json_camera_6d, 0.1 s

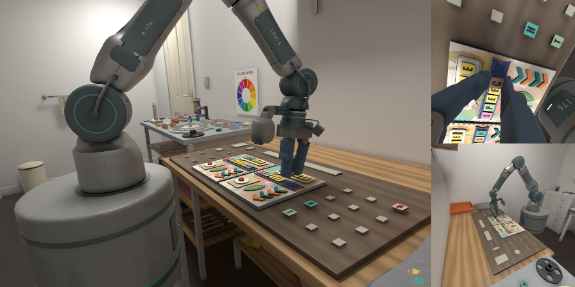R 202 84 691, -7 99 15, -87 1 -49, 24. Camera 319, -7 -97 -23
{"arm": {"position": [0.202, 0.084, 0.691], "rotation": [0.482, 0.166, -0.860, -0.873, 0.008, -0.488], "gripper": 0.024}}

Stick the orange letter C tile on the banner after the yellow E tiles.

{"arm": {"position": [0.196, 0.087, 0.694], "rotation": [0.482, 0.163, -0.861, -0.874, 0.015, -0.486], "gripper": 0.020}}
